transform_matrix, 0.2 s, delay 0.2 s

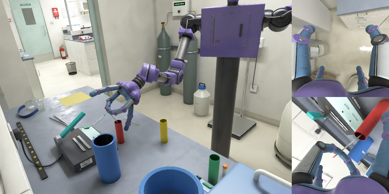R 844 -412 179, 81 -37 -46, 42 91 0, 0, tips 0 -8 163, 140 0 161, 0 8 163, -121 0 175. L 473 416 430, 52 19 -83, 34 -94 0, 195, tips 0 110 179, 110 0 179, 0 -110 179, -110 0 179. Camera 1462 103 587, -81 -42 -40, -43 90 -8
right matrix: -0.413 0.421 0.807 0.844 0.196 0.907 -0.373 -0.412 -0.889 0.005 -0.458 0.179; gripper: 0.000; thumb: 0.000 -0.008 0.163; index: 0.140 0.000 0.161; middle: 0.000 0.008 0.163; ring: -0.121 0.000 0.175
left matrix: 0.779 0.343 0.525 0.473 0.285 -0.939 0.191 0.416 0.558 0.001 -0.830 0.430; gripper: 0.195; thumb: 0.000 0.110 0.179; index: 0.110 0.000 0.179; middle: 0.000 -0.110 0.179; ring: -0.110 0.000 0.179

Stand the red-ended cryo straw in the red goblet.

right matrix: -0.330 0.421 0.845 0.834 0.154 0.907 -0.391 -0.406 -0.931 0.001 -0.364 0.154; thumb: 0.000 -0.005 0.160; middle: 0.000 0.003 0.159
